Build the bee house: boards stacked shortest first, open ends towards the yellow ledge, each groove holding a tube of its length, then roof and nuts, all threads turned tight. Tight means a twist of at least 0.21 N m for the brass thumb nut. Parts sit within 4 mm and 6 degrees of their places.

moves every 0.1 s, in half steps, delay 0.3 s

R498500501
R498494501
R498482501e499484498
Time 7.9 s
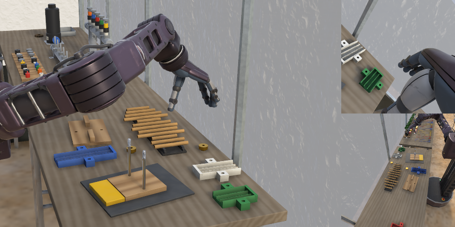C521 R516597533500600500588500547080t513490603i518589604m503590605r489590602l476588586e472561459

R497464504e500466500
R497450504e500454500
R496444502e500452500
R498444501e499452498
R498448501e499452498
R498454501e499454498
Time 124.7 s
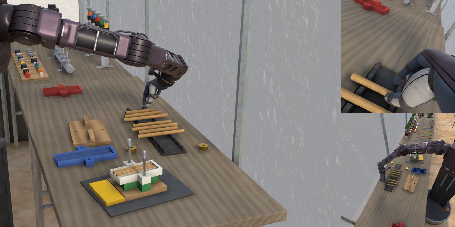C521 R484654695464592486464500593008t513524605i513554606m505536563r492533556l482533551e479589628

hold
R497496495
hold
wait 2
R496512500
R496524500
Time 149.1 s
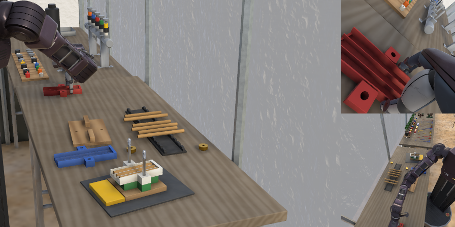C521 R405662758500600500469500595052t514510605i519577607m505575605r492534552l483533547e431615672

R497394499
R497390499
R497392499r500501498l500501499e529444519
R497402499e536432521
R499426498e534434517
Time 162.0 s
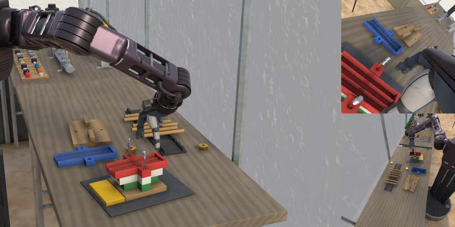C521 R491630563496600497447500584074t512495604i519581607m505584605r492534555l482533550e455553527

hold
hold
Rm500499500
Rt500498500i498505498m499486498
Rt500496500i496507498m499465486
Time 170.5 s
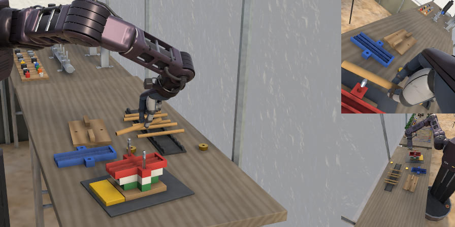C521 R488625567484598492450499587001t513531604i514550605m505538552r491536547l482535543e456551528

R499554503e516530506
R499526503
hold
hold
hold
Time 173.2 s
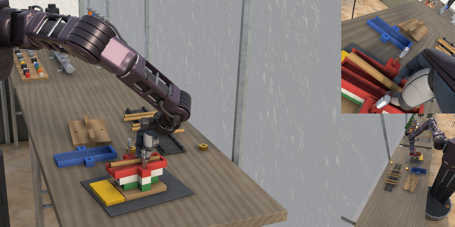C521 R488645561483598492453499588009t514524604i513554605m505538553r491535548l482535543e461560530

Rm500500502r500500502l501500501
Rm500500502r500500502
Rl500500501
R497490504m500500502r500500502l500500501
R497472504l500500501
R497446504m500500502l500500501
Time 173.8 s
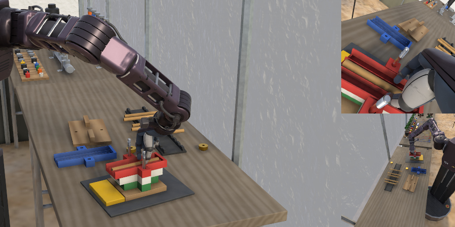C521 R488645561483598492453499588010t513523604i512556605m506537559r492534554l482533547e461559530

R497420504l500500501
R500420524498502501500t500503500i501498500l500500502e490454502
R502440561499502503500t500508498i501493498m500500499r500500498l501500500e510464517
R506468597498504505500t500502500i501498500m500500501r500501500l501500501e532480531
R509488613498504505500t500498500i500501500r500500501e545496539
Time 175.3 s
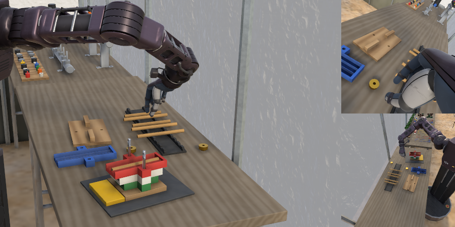C521 R491630612475596489458500591009t513524604i513555605m506537562r492534556l482533550e480557554

R505534610497504504500
R505536610499506503500
R505536610499506503500
R507536609499504503500
R506540603499504503500
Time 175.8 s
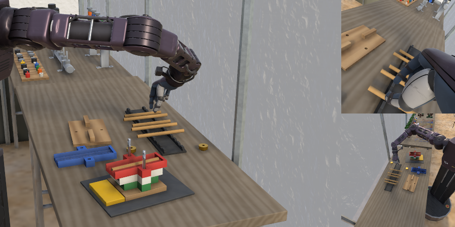C521 R493637639471595488461500592009t513524604i513555605m506537562r492534556l482533550e489569575

R504548589499504503500
R503554563
R500550533
R501534511
hold
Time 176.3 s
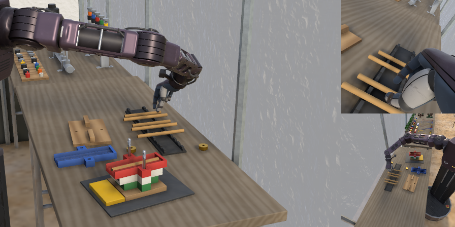C521 R495648664467594487464500593009t513524604i513555605m506537562r492534556l482533550e488582598

R499502498
R497500499500500500500
hold
R497498499
R497500499
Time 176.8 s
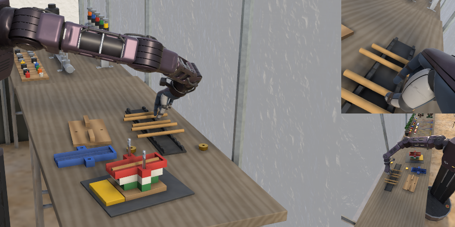C521 R495654666468594488465500594009t513524604i513555605m506537562r492534556l482533550e487585601

R497510499
R496522502
R496530502
R497528499
R497518499
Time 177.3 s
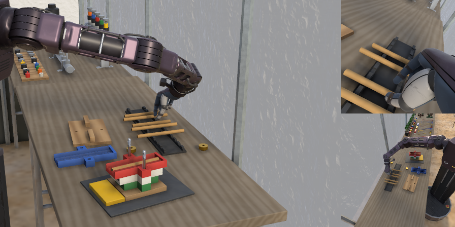C521 R495655666467594488465500593009t513524604i513555605m506537562r492534556l482533550e487587602

hold
hold
Rt500504500i501496500
hold
Ri501496500
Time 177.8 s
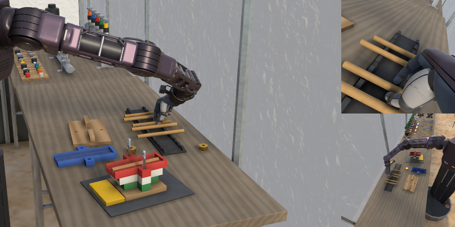C521 R495660666467594488465500594009t513524604i513555605m506537562r492534556l482533550e486589603

Rt500503500i500496500
Rt500499500i500496500
Ri500495500
Rt500504499i500497499
Rt500510497i501494497m500500498r500500498l500500498
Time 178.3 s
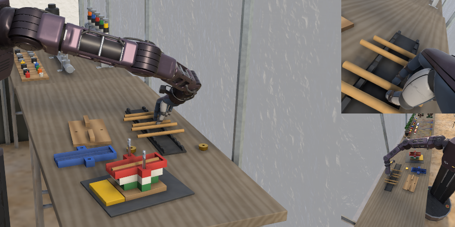C521 R495660666467594488465500594003t513527604i513550605m506537562r492534556l482533550e486589603

Rt501514496i502491496m500500497
Rr500500497l501500498
Ri502490496m500500497l501500498
Rm500500497r500500498
R498496501r500500498l500500498
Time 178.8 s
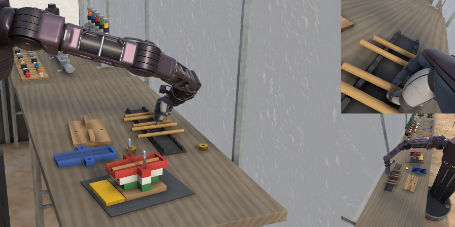C521 R495660666467594488465500594001t513529604i514548605m506537560r492534554l482533548e486589603

R497480499m500500497r500500498l500500498
R496462497
R496438482m500500498r500500498l500500498
R494424463501498497500m500500498r500500498
R491424434503496496500
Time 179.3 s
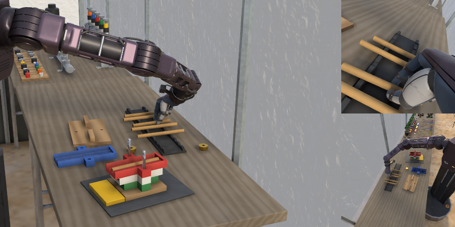C521 R495658667467594488465500594001t513529604i514548605m506537556r492533551l482533546e487587602

R489438410503494496500
R487448398501494497500m500501499r500501499l500501499
R486452396500494496500
R486452394502494495500
R487452393502494495500e478446406
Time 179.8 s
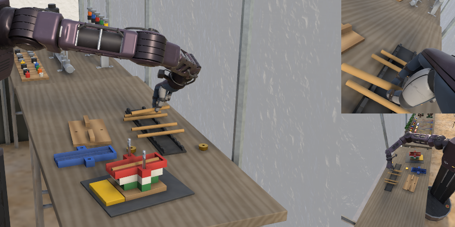C521 R494642653470595488462500593001t513529604i514548605m506537554r492533549l482533544e489574582

R487454393501494497500t502511497r499501499l500501499e470452412
R487458393501494497500e463450416
R486464391501494497500e459452422
R486468391502494495500e454458426
R487476389503494496500
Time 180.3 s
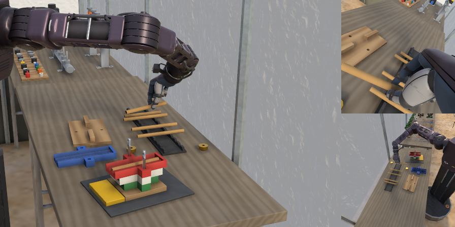C521 R491631627475596489458500591001t513529604i514548605m506538553r492535548l482535543e483559559

R487482387502494495500
R487488387502494495500
R487494389500494496500
R487498389501494497500
R487500387501494497500
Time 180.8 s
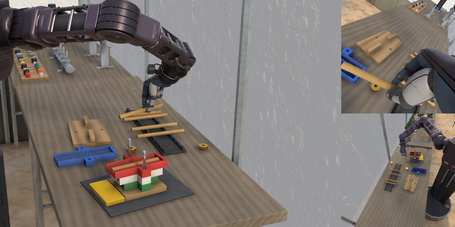C521 R488625600480597490454500589001t513529604i514548605m506538553r491535547l482535542e470550541

R487504389502496495500e446494457
R487512398502496495500e458500467
R491538429501496497500
R496564464
R500568491
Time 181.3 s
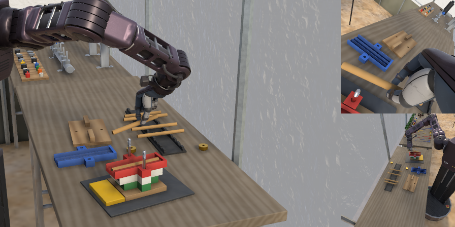C521 R486625572484598492450499587001t513529604i514548605m506538553r491535547l482535542e456548529

R500552500
R497526504
R496508502
hold
hold
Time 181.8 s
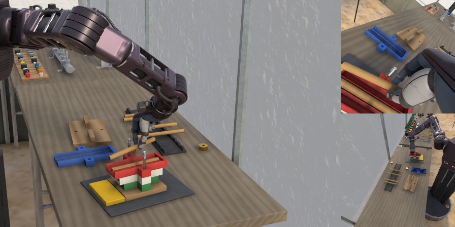C521 R485638565484598492449499586001t513529604i514548605m506538553r491535547l482535542e458555529

hold
R499508503500504500500
R499518503500508500500
R499524503
R499524503500504500500t502508497i501492497r500501500
R499516503t500503499i500497499
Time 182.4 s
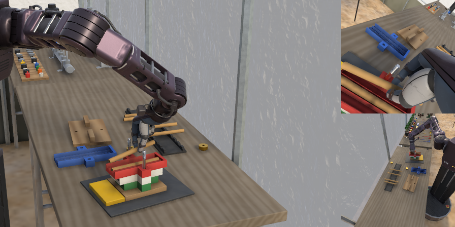C521 R485639564484598492450499587001t513529604i514548605m506538553r491535547l482535542e458557528

Rt500499500i500501500r500499500
Rt500497500i500503500r500499500
Rt500496500i500504500
hold
Ri500503500m500499503r500500502l500499502
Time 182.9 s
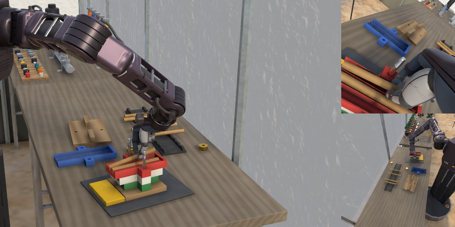C521 R485643565484598492453499588004t513528604i514550605m506538553r491535547l482535542e459559529

Rt500498500i499502500m500500505r500499505l500498504
Rm500500505l500499503
Ri499501500m499500505l501499505
Rm500499503r500500502
Rm500499503r500500502
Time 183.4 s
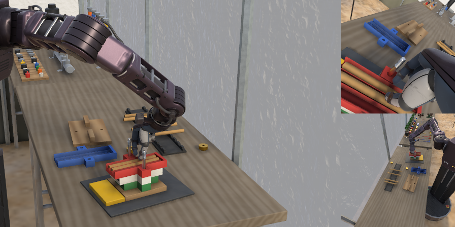C521 R485643565484598492453499588009t513524604i513554605m506537557r492534550l482533545e459559529

Rm500500502
Rr500500502l500500501
R499490503m500500501
R499472503
R498446505
R496420511e484452499
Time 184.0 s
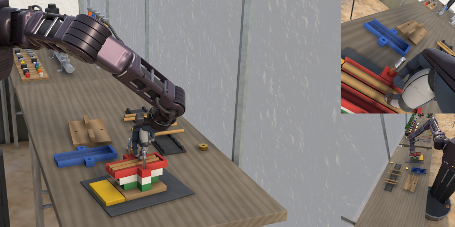C521 R485643565484598492453499588010t513523604i513555605m505537562r492534554l482533549e459558529

R498420534t500502500i500498500
R499448573499502503500t500507499i501493499m500500499r500500499l500500499
R502478607498504505500t500502500i500498500m499500500r500500501l501500500
R502494621498504505500t500499500i500502500
R500500622498504505500m500500501r500500501l500500501
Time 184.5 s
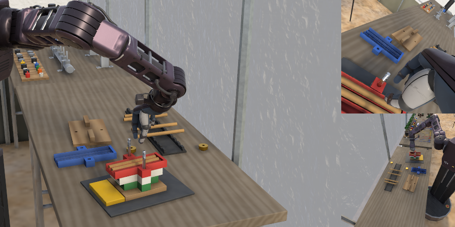C521 R485629568485598492453500588009t513524604i513554605m506536562r492534555l482533550e457549529

R499504620497504504500
R500506622497504504500e564516565
R500510622499504503500e561520569
R501514619500504504500
R500520617500504504500
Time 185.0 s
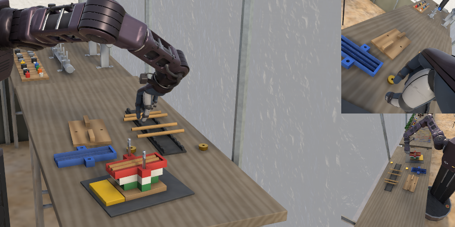C521 R486628597480597490455500590008t513524604i513555605m505536562r492534556l482533550e471551542

R501522619499504503500
R500524617497504504500
R500524617497504504500
R499526615499504503500
R500526617499504503500
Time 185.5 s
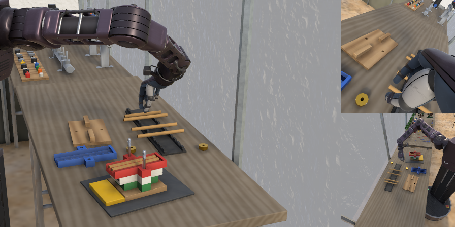C521 R486632625476597489458500591008t513524604i513555605m505536563r492534556l482533550e484560560

R501526615499504503500
R502526616499504503500
R499526615499504503500
R500524617499504503500
R501524615499504503500
